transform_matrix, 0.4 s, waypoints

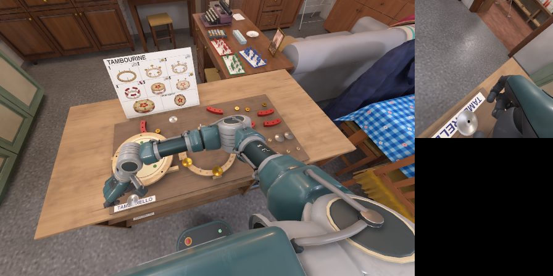R 321 240 65, -1 0 -100, -34 94 0, 30, tips 16 15 107, 16 78 108, 6 44 74, -10 41 66, -21 39 60. Base. Camera 121 -19 680, 52 -14 -84, -27 -96 0
matrix: -0.941 -0.339 -0.008 0.321 -0.339 0.941 0.002 0.240 0.007 0.004 -1.000 0.065; gripper: 0.030; thumb: 0.016 0.015 0.107; index: 0.016 0.078 0.108; middle: 0.006 0.044 0.074; ring: -0.010 0.041 0.066; little: -0.021 0.039 0.060
base: 0.000 0.000 0.000

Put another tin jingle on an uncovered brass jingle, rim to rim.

matrix: -0.941 -0.339 -0.014 0.321 -0.340 0.940 0.022 0.240 0.006 0.026 -1.000 0.008; gripper: 0.031; index: 0.016 0.079 0.108; little: -0.021 0.039 0.059
